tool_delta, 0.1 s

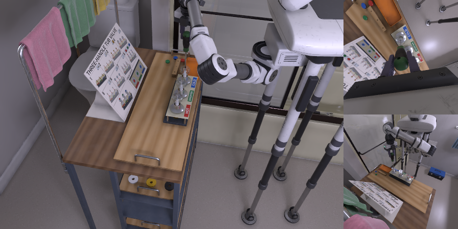R 80 774 1223, 0 100 0, 87 0 -50, 33. Camera 1096, 1 72 69, 100 -2 0

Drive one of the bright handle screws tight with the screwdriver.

R500500500500500515495
